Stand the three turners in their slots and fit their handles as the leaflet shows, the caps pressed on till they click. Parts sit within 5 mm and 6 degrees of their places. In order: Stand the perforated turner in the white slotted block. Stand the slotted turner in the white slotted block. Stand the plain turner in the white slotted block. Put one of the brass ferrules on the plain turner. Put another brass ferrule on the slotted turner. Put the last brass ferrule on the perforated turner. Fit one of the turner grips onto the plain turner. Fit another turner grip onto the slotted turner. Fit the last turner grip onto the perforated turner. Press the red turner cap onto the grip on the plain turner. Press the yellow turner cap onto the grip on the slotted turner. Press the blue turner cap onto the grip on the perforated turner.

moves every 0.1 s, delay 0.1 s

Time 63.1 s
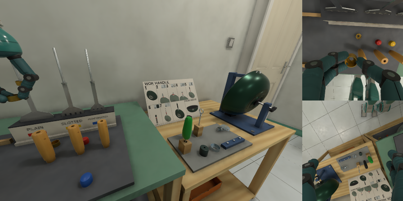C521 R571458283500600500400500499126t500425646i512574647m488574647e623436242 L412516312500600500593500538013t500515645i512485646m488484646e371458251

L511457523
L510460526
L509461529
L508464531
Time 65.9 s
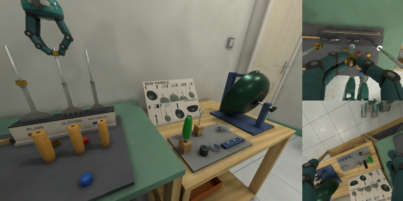C521 R571458283500600500400500499126t500425646i512574647m488574647e623436242 L418496343498600500593502537013t500515645i512485646m488484646e394453274

L500536500
L500528500
L500520500t500489496i500509497m500510497
L500511501t500496499i500503499m500503499
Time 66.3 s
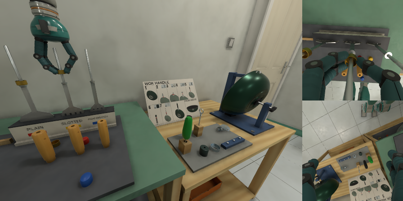C521 R571458283500600500400500499126t500425646i512574647m488574647e623436242 L418509343498600500593502538013t500515645i512485646m488484646e392458274

Lt500501500i500499500m500499500
Lt500502500i500498500m500498500
Lt500503500i500497500m500497500
L500500500t500504500i500496500m500496500
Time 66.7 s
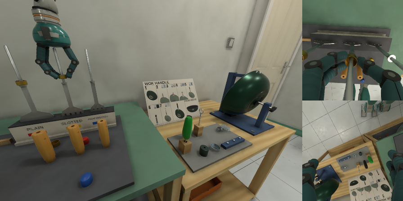C521 R571458283500600500400500499126t500425646i512574647m488574647e623436242 L418511343498600500593502538018t500517646i512482647m488482647e392459274

Lt500508500i500492500m500492500
Li500494500m500494500
Lm500497500
hold
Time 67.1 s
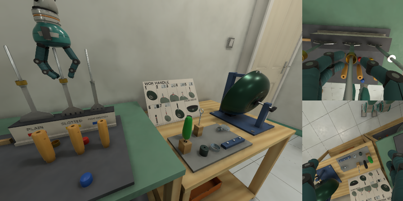C521 R571458283500600500400500499126t500425646i512574647m488574647e623436242 L418511343498600500593502537032t500525646i512476647m488475647e392459274

hold
hold
L501490499
L502481496
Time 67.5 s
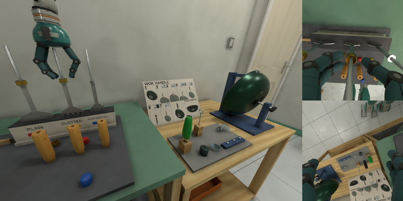C521 R571458283500600500400500499126t500425646i512574647m488574647e623436242 L418510343498600500593502537033t500526646i512475647m488475647e392458274

L504476488
L508479480
L510490470
L511504463
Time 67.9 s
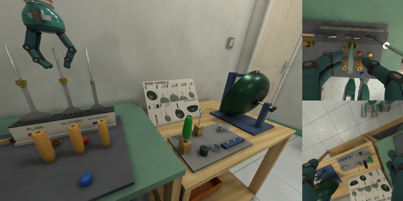C521 R571458283500600500400500499126t500425646i512574647m488574647e623436242 L421502336498600500593502537033t500526646i512475647m488475647e389455271

L509519461
L507530463
L503538467
L498542473e483508482
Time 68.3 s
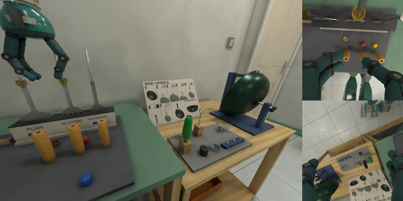C521 R571458283500600500400500499126t500425646i512574647m488574647e623436242 L424514318498600500593502537034t500526646i512475647m488475647e378457261

L493546481
L489548488500500498500
L485548496
L482547503
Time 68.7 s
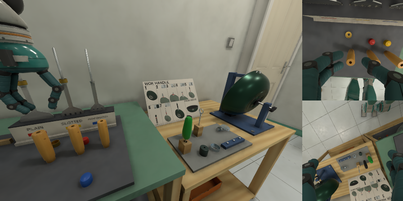C521 R571458283500600500400500499126t500425646i512574647m488574647e623436242 L420534313499600500593500537034t500526646i512475647m488475647e373463256

L484546509
L488544512
L494533512
L499522510500500500500
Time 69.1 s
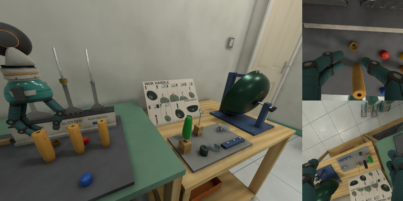C521 R571458283500600500400500499126t500425646i512574647m488574647e623436242 L415552317500600500593500537034t500526646i512475647m488475647e374472258

L501511506
hold
L500500501
hold
hold
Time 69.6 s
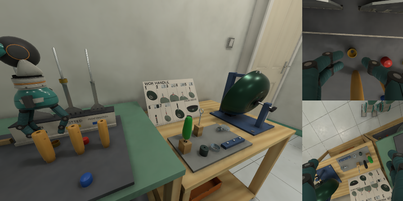C521 R571458283500600500400500499126t500425646i512574647m488574647e623436242 L415555319500600500593500537034t500526646i512475647m488475647e376474260

hold
L500505500
L500511500
L500518499
L499521499
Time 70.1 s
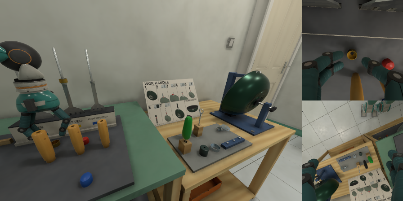C521 R571458283500600500400500499126t500425646i512574647m488574647e623436242 L415559319500600500593500537034t500526646i512475647m488475647e376476260

L500519499
L500513500e502503502
hold
L500502500
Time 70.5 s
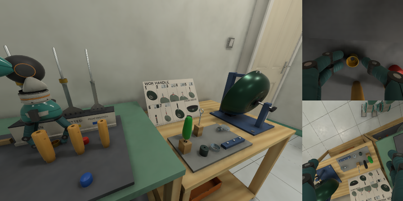C521 R571458283500600500400500499126t500425646i512574647m488574647e623436242 L415565318500600500593500537033t500526646i512475647m488475647e377478261

hold
Lt500494500i500505500m500505500
hold
Lt500494500i500505500m500505500
Lt500494500i500505500m500505500
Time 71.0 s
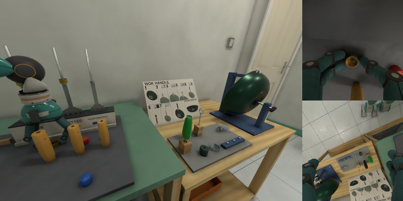C521 R571458283500600500400500499126t500425646i512574647m488574647e623436242 L415565319500600500593500537024t500521646i512479647m488480647e377478261

Lt500494500i500505500m500505500
Lt500494500i500505500m500505500
Lt500494500i500505500m500505500
Lt500497499i500501500m500502500
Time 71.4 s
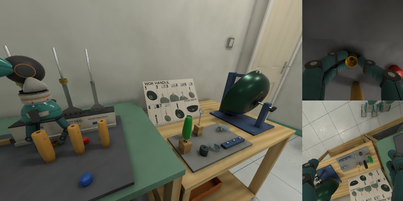C521 R571458283500600500400500499126t500425646i512574647m488574647e623436242 L415565319500600500593500537016t500517647i512484647m488484647e377478261

Lt500492497i500505498m500506498
Lt500486494i500509496m500510496
Lt500482492i500512495m500513495
Lt500483492
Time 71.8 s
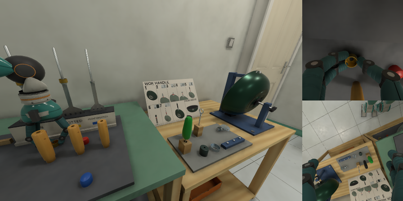C521 R571458283500600500400500499126t500425646i512574647m488574647e623436242 L415565318500600500593500537013t500515646i512485646m488484647e377478261

Li500512496m500514495
hold
hold
L500491499
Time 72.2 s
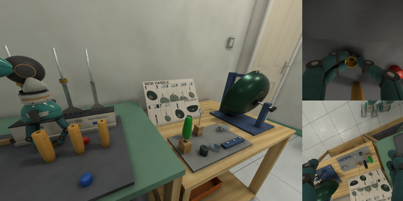C521 R571458283500600500400500499126t500425646i512574647m488574647e623436242 L415565318500600500593500537013t500515645i512486646m488484647e377478261

L500480498
L500466494
L502457489
L506452487
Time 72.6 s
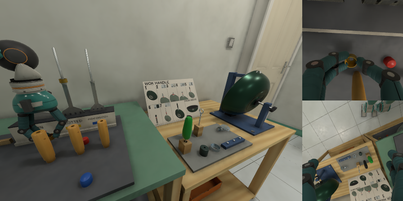C521 R571458283500600500400500499126t500425646i512574647m488574647e623436242 L415552316500600500593500537013t500515645i512485646m488484647e374471258

L511452490
L517454495
L523454501
L525455506e512483513
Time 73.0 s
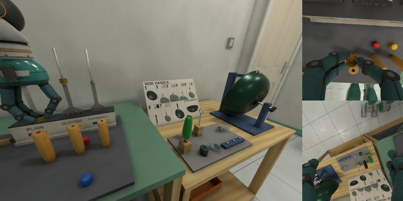C521 R571458283500600500400500499126t500425646i512574647m488574647e623436242 L422531313500600500593500537013t500515645i512485646m488484647e374463257

L525456510
L523457514
L521457518
L519458522
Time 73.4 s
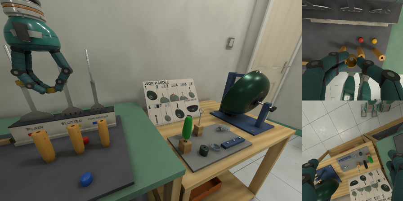C521 R571458283500600500400500499126t500425646i512574647m488574647e623436242 L432512319500600500593500537013t500515645i512485646m488484647e382457265

L517459526
L514461530t500484494m500515494
L512463533
L510465535
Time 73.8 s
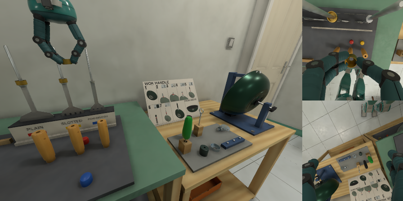C521 R571458283500600500400500499126t500425646i512574647m488574647e623436242 L438495332500600500593500538013t500515646i512486646m488484647e394451274

L507468534
L504476527
L503485519
L501492511
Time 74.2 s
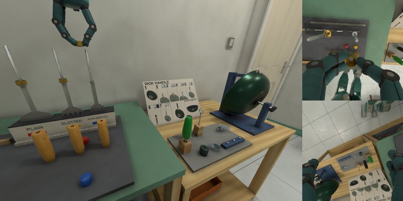C521 R571458283500600500400500499126t500425646i512574647m488574647e623436242 L441484344500600499593500537013t500515646i512486646m488484647e408447280

L500496504
hold
hold
hold
L498501509
